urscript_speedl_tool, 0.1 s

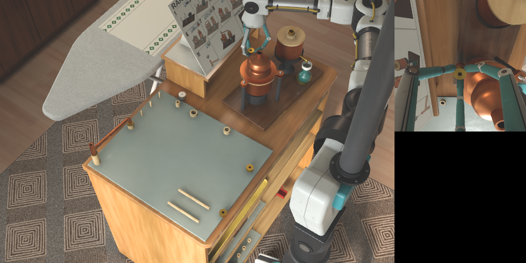R 140 1426 1375, -2 100 0, 41 1 -91, 19, tips 0 -16 198, 13 9 198, -15 9 199. Base. Camera 1615, -3 81 58, 100 4 0

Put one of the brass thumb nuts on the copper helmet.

speedl(in_tool([-0.005, -0.002, 0.003, -0.60, 0.05, 0.49]), a=5)
rq_move(249)
set_thumb([-0.010, -0.009, 0.010])
set_index([0.008, 0.005, 0.010])
set_middle([-0.010, 0.002, 0.009])
set_base([0.000, 0.000, 0.00])
